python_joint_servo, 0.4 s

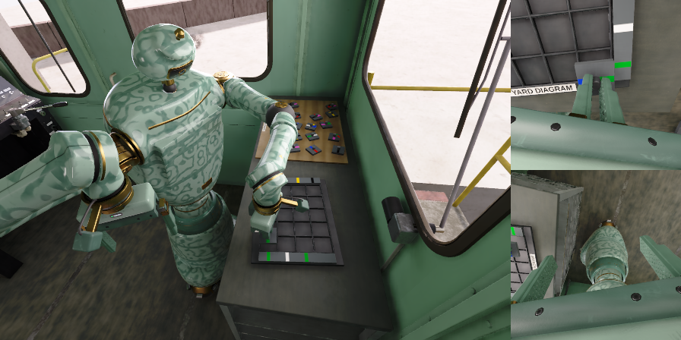R joints 153 74 -107 122 -115 141 -144, 363 -341 251, 0 1 -100, -64 -77 -1, 110. L joints 103 -11 -86 62 126 -114 122, 513 -112 79, 0 -1 -100, 21 -98 1, 11. Torso joints 238. Base. Camera 707 -410 662, -43 58 -69, 83 56 -5
right.servo_j([2.667, 1.287, -1.861, 2.123, -2.002, 2.456, -2.506])
right.gripper.move(0.110)
left.servo_j([1.792, -0.186, -1.499, 1.076, 2.204, -1.994, 2.131])
left.gripper.move(0.011)
torso.move(0.238)
base.move(0.000, 0.000, 0.000)

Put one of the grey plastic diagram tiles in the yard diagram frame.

left.servo_j([1.752, -0.185, -1.511, 1.072, 2.155, -1.962, 2.106])
left.gripper.move(0.000)
